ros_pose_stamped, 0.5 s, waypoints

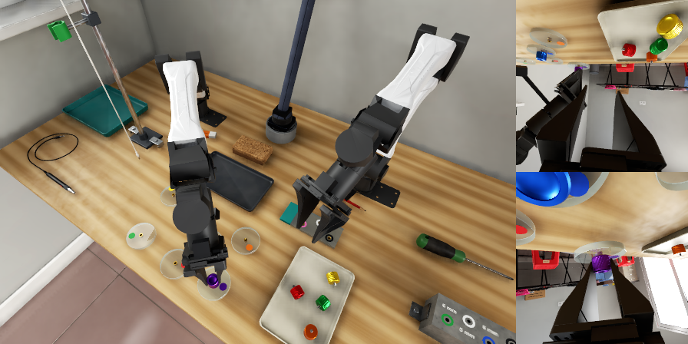R 505 123 47, 50 49 -71, -69 72 1, 24. L 336 251 114, 79 -22 -57, 35 93 11, 42. Camera 618 311 634, -53 -35 -77, -54 84 -1
right_pose: {position: {x: 0.5052, y: 0.1233, z: 0.0472}, orientation: {x: -0.343, y: 0.860, z: 0.145, w: 0.349}}
right_gripper: {position: 0.0238}
left_pose: {position: {x: 0.3363, y: 0.2507, z: 0.1144}, orientation: {x: 0.183, y: 0.867, z: -0.032, w: 0.463}}
left_gripper: {position: 0.0420}

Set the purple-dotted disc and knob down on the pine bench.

right_pose: {position: {x: 0.5128, y: 0.1319, z: 0.0245}, orientation: {x: -0.345, y: 0.856, z: 0.146, w: 0.356}}
right_gripper: {position: 0.0138}
left_pose: {position: {x: 0.3352, y: 0.2840, z: 0.1040}, orientation: {x: 0.017, y: 0.906, z: -0.008, w: 0.422}}
